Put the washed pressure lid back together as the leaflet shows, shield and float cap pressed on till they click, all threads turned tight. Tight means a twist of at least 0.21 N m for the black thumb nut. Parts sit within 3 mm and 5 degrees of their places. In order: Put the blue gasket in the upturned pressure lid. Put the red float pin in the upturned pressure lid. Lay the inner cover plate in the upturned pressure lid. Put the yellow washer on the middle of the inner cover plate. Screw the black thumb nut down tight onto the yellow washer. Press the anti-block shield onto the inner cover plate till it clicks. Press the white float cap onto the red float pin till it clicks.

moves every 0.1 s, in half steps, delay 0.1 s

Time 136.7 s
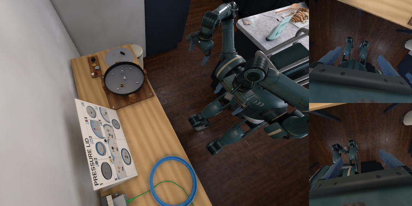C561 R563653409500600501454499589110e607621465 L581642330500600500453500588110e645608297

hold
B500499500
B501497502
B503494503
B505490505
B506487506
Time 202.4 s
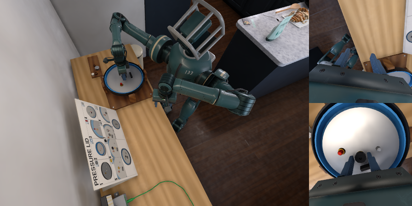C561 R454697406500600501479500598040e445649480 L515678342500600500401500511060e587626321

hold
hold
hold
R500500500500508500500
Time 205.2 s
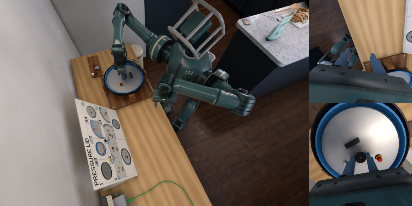C561 R454697406500600501511501401037e453636481 L515678342500600500401500511060e587626321

hold
hold
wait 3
R500496500
R498478500
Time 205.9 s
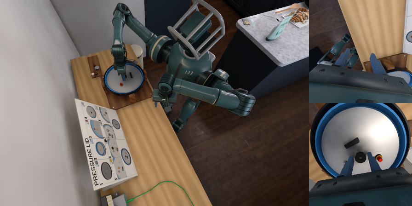C561 R454697406500600501510501401042e453636481 L515678342500600500401500511060e587626321

R495456503500502500513
R477444516500512500500e506500515
R454446530500524500500e504510526
R431468546500536500500e502524534
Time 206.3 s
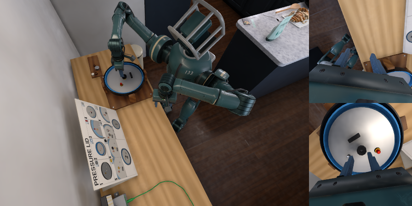C561 R450687408500600500504500400042e454635483 L515678342500600500401500511060e587626321

R418490553500544500500e498534535
R411498557500548500500e496536534
R411500557502548500500e497532528
R411502559502546501500
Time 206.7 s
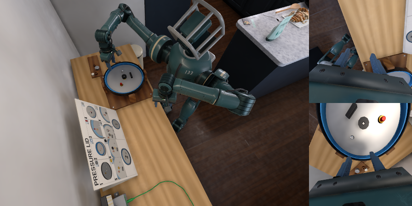C561 R432684419501600500472500404055e454641490 L515678342500600500401500511060e587626321

R411502559500546502500
R410502559500548502500
R410502559502548501500
R409506557502552501500
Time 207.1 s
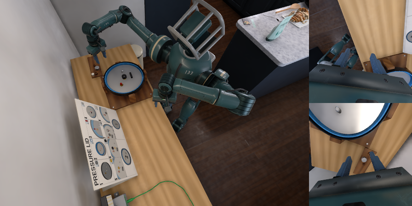C561 R414685432500600500441501420055e453647494 L515678342500600500401500511060e587626321

R412516554500554502500
R429544544500558500500e487524499
R450572531500562500500e487534505
R473590515500558502500e491538513
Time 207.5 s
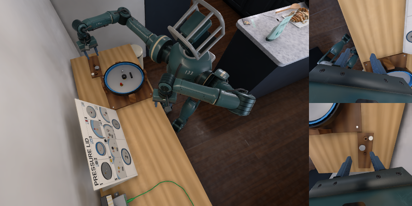C561 R398691443501600500413501450055e452649493 L515678342500600500401500511060e587626321

R491592504500548502500
R500576498500528500500
R501554498
R500528500
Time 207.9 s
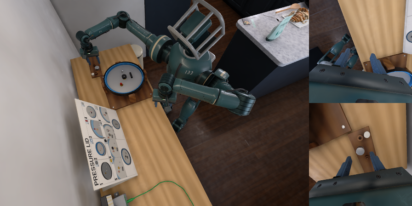C561 R395709444500600501403501478055e450656495 L515678342500600500401500511060e587625321

R500510500
hold
hold
R500518500500500502486
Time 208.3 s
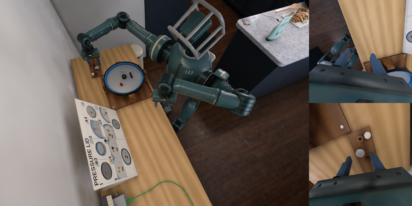C561 R395711444500600501403501477055e450657496 L515678342500600500401500511060e587625321

R500538502
R500544502
R500538500
R500524500
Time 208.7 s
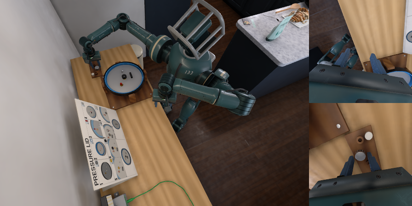C561 R395718444500600501403500477041e450660497 L515678342500600500401500511060e587625321

R500510500
hold
hold
R500500500500500500460
hold
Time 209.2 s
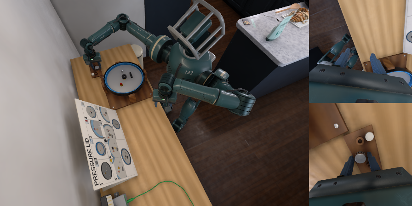C561 R395720444499600501403500477041e449661497 L515678342500600500401500511060e587625321

hold
hold
hold
hold
R500478500
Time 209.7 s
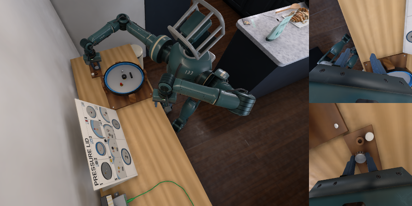C561 R395720444499600501403500477031e449661497 L515678342500600500401500511060e587625321

R500450500
R500422500500498500500
R500406502e506466490
R502394501500496500500e507460488
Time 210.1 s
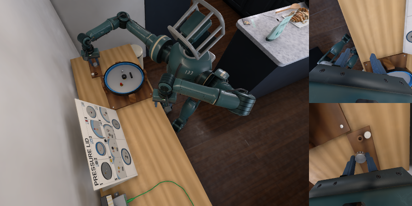C561 R395708444500600501403500477031e450657496 L515678342500600500401500511060e587625321

R510394498e509454485
R532406486500496498500
R555424474500492498500
R575454463500490500500
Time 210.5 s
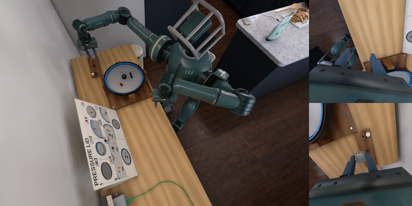C561 R400687442500600500404500474031e452649494 L515678342500600500401500511060e587626321

R590478455502490500500
R598496453501490498500
R598500453500490498500e506498507
R597502451500492498500e505494503
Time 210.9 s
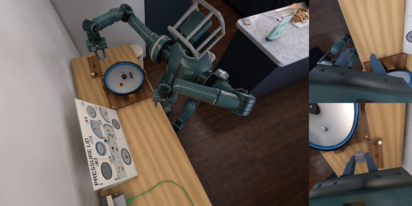C561 R419682433500600501406500466031e456645496 L515678342500600500401500511060e587626321

R599502451500492498500
R596502454500492498500
R587502458498492499500
R568502467498494499500
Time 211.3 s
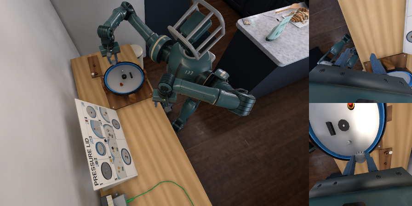C561 R439682423500600501408500460031e457641495 L515678342500600500401500511060e587626321

R548502476500496498500
R525502486
hold
hold
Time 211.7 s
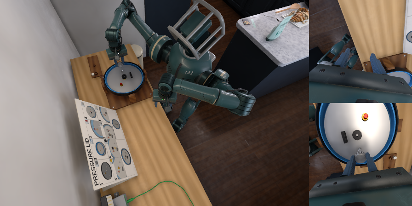C561 R448683418500600501409501458031e459636493 L515678342500600500401500511060e587626321

hold
R502522500
R502544500e487524505
R502550501500498500500
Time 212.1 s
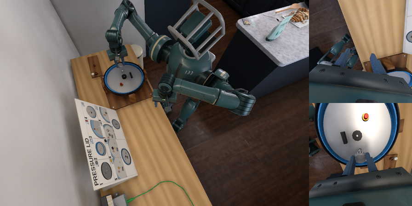C561 R448686418500600501409501458031e459637493 L515678342500600500401500511060e587626321

R502542501
R502534500
R500528500
R500526500
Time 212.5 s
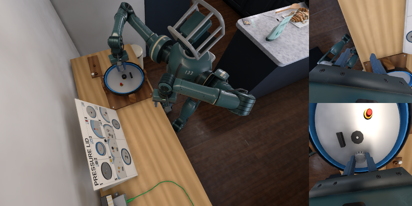C561 R449694418500600501410500457031e456641493 L515678342500600500401500511060e587626321

R500526500
R500524498
R500530500
R500530500
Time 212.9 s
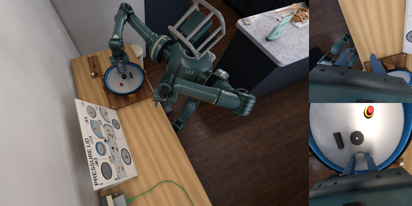C561 R449698419499600501409500457031e455642494 L515678342499600500401500511060e587626321

hold
hold
hold
R500508500
R500496500
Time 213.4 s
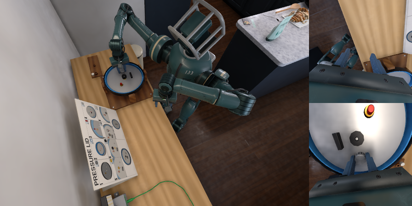C561 R449699419499600501409500458031e455643494 L515678342500600500401500511060e587626321

R500494500
hold
hold
R500494500
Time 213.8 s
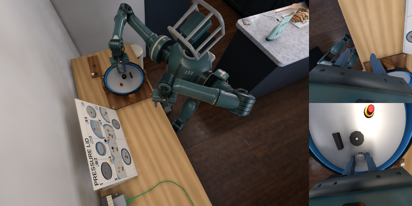C561 R449699418500600501410500457031e455643494 L515678342500600500401500511060e587626321

hold
R500498500
R500500500500500500510
hold
hold
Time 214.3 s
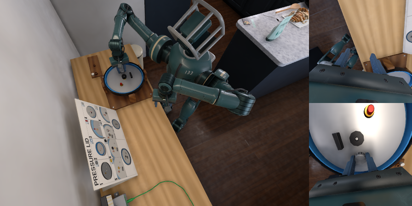C561 R448699419500600501410500457035e455643494 L515678342500600500401500511060e587626321

hold
R500502500
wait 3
R500496500
R500474500
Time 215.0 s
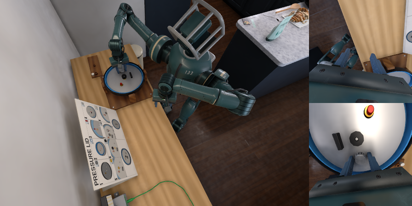C561 R448698418500600501410500457041e455642493 L515678342500600500401500511060e587626321

R498450500500498500503
R486440503500478500500
R475444506500454500500e498502499
R465464507500426500500e487516499
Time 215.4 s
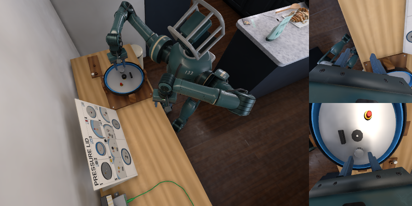C561 R447688419500600501415500447044e457640493 L515678342500600500401500511060e587626321

R461484508500406500500e483522498
R457496509500396500500e483524498
R452500508500392502500e483526498
R450500508500392502500
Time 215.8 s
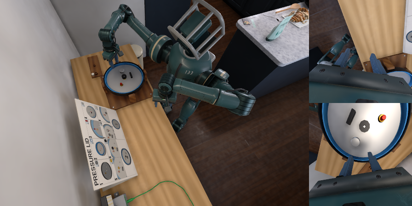C561 R438685421501600501468501405044e454644493 L515678342500600500401500511060e587626321

R452500508500392502500
R453500510500392500500
R453500510500394500500
R450500508500394502500
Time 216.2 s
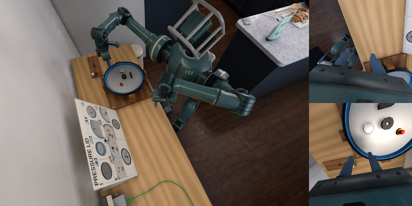C561 R428685422501600501545501411044e451648492 L515678342500600500401500511060e587626321

R449500509500392502500e489512490
R437498511500394500500e488508486
R421500515500394500500e489500482
R411500516500394502500e488498476
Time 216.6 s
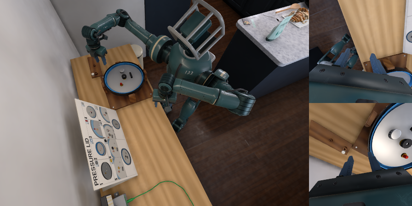C561 R415685425501600501595500469044e449649489 L515678342500600500401500511060e587626321

R409502516500396502500
R417508516500394502500
R429518513500392502500
R447532509500394502500
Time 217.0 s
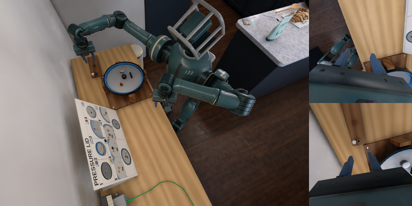C561 R397686428500600501589499545044e446649483 L515678342500600500401500511060e587626321

R464542505500396502500
R480552503500398500500e490528502
R490562502500398500500
R498566500500400500500
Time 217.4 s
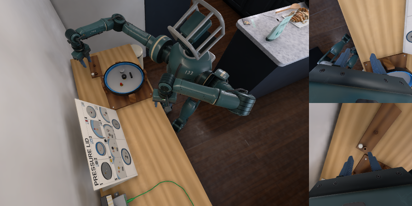C561 R390696429500600501533499594044e444652481 L515678342500600500401500511060e587626321

R500564498500406502500
R500560498500438500500
R500552500500476500500
R502534500
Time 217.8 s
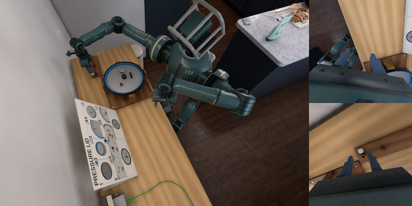C561 R390710429500600501478499598044e443657483 L515678342500600500401500511060e587626321

hold
R500500500500500500500
hold
hold
R500518500498500500486
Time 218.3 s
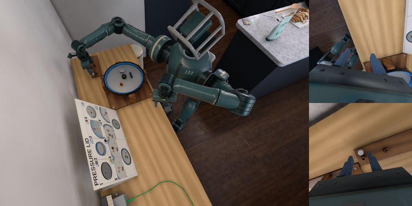C561 R390712429500600501478499598044e443658483 L515678342500600500401500511060e587626321

R502536501
R502542501
R502536500
R500522500
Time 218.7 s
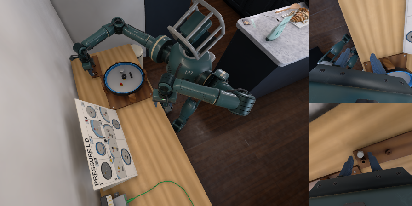C561 R390718430500600501478499597044e443660484 L515678342500600500401500511060e587626321

R500510500
R500504500
hold
R500500500500500500485
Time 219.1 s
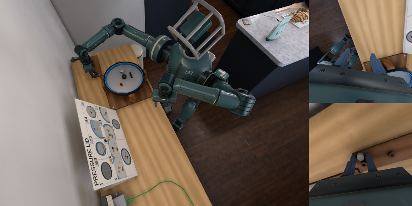C561 R390721430500600500478500598030e442661484 L515678342500600500401500511060e587626321

hold
R500500500
hold
hold
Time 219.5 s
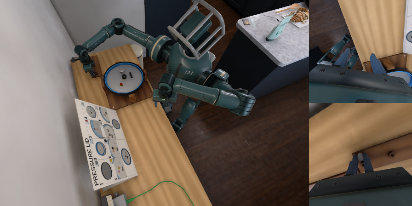C561 R390721430500600500478500598017e442661484 L515678342500600500401500511060e587626321

hold
R500476500e500500500
R500450500e502492500
R500422500e503482497
R500404500
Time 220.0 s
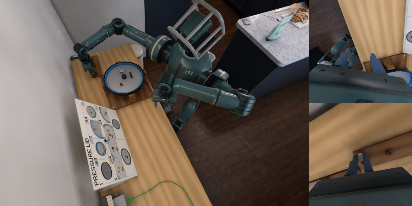C561 R390716430500600500478500598017e443660484 L515678342500600500401500511060e587626321

R502392500
R509394496502500500500
R529404483
R552424469
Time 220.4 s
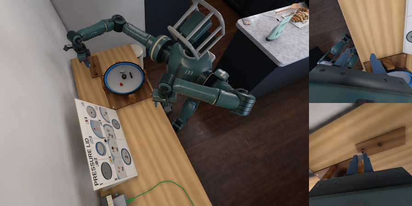C561 R391694429500600500478500598017e444653482 L515678342500600500401500511060e587626321

R573452455e505482497
R586480446
R590496441
R594500440
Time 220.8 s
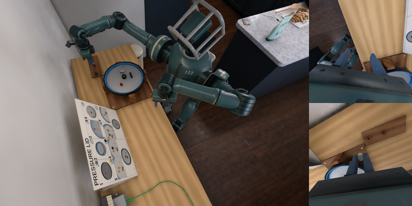C561 R405683420500600501478499598017e445648481 L515678342500600500401500511060e587626321

R592502440
R592502440e501482477
R592502440
R590502441
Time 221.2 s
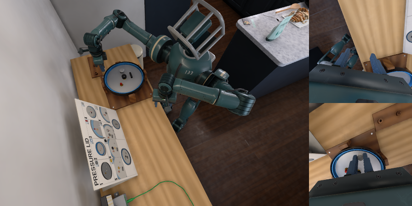C561 R425683407499600501478499598017e446644478 L515678342500600500401500511060e587626321

R589500441
R582500447500500498500
R562502460
R543502473
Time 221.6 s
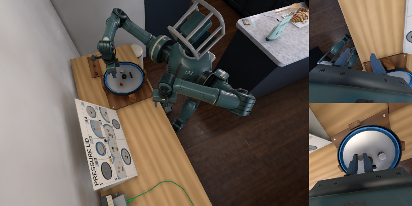C561 R444683395500600501478499597017e448637470 L515678342500600500401500511060e587626321

R521500486
R507500496
hold
hold
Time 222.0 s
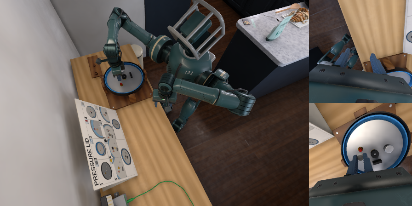C561 R450683391500600501478499597017e449634466 L515678342500600500401500511060e587626321

R498522499
R498544499e488520501
R498550500
R500540500
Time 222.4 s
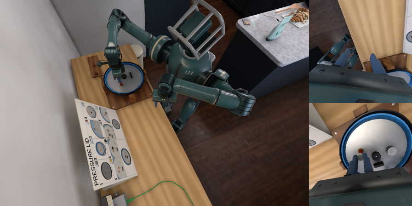C561 R450689391500600501478499597017e448636466 L515678342500600500401500511060e587626321

R500532500
R502526500
R500514500
R500510500500500500490
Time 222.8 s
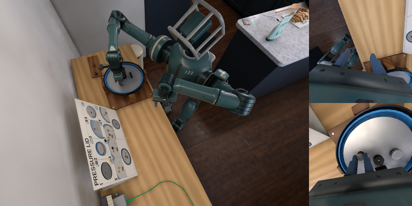C561 R450695391500600501478499597018e446638467 L515678342500600500401500511060e587626321

hold
hold
hold
hold
R500510500
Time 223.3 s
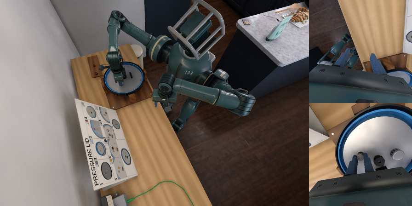C561 R450696391500600500478500597019e446639467 L515678342500600500401500511060e587626321

R500518500
R500526500
R500532500
R498534500
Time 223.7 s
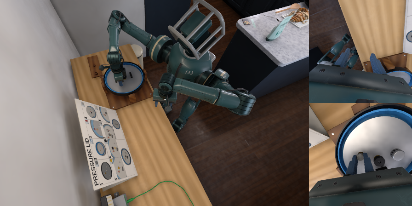C561 R450696391499600500478500597019e446639467 L515678342499600500401500511060e587626321

R498534500
hold
hold
R498520500
R498508500
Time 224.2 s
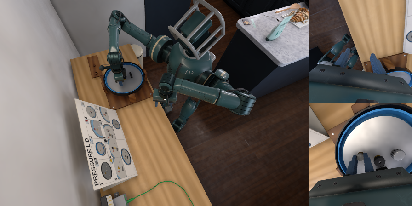C561 R450696391499600500478500597019e446639467 L515678342499600500401500511060e587626321

R498496500
R498486500
R500486500
hold
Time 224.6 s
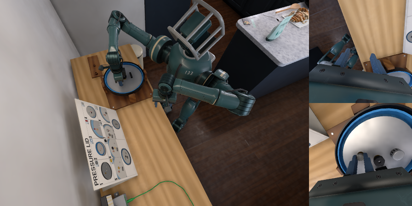C561 R450695391500600501478499597019e447638467 L515678342500600500401500511060e587626321

hold
hold
R500506500
R500514500500500500513
